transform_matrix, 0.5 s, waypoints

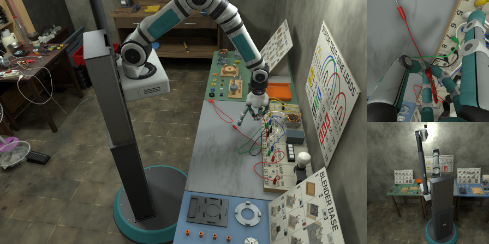R 550 -208 150, 4 2 -100, 46 -89 0, 7, tips 0 -10 143, 97 -31 142, 8 8 145, -9 9 144, -89 -29 145. Base. Camera -13 -1097 1017, 17 74 -66, 96 -28 -7
matrix: 0.886 0.462 0.044 0.550 0.461 -0.887 0.025 -0.208 0.051 -0.001 -0.999 0.150; gripper: 0.007; thumb: 0.000 -0.010 0.143; index: 0.097 -0.031 0.142; middle: 0.008 0.008 0.145; ring: -0.009 0.009 0.144; little: -0.089 -0.029 0.145
base: 0.000 0.000 0.000

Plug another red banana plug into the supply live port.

matrix: 0.854 0.492 0.170 0.600 0.520 -0.822 -0.234 -0.271 0.025 0.288 -0.957 0.119; gripper: 0.000; thumb: 0.000 0.007 0.131; index: 0.099 -0.032 0.140; middle: -0.005 -0.006 0.132; ring: 0.004 -0.005 0.133; little: -0.090 -0.029 0.145
